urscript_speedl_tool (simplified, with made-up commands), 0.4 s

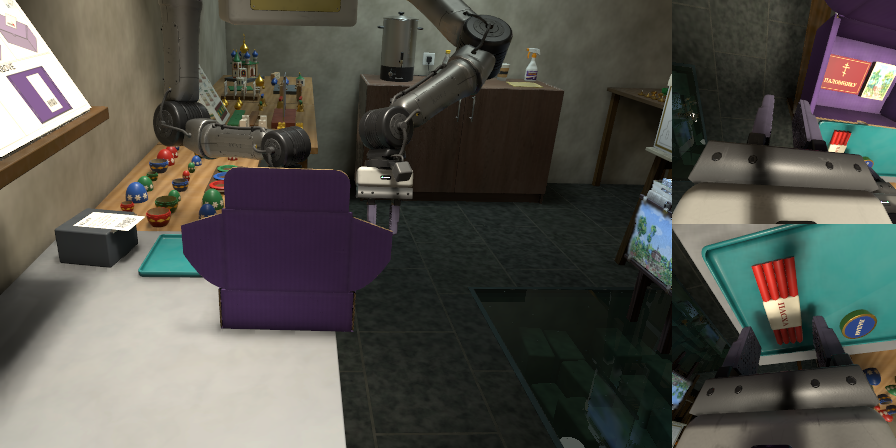R -87 452 1052, 0 100 0, -100 0 -4, 65. L 96 380 908, 0 94 -34, -100 0 -1, 26. Base. Camera 1340, 1 38 92, 100 -4 0

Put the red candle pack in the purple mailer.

right: speedl(in_tool([0.007, -0.003, 0.095, 0.00, 0.00, 0.00]), a=5)
right: rq_move(78)
left: speedl(in_tool([0.000, 0.000, 0.000, 0.00, 0.00, 0.00]), a=5)
left: rq_move(184)
set_base([0.000, 0.000, 0.000])
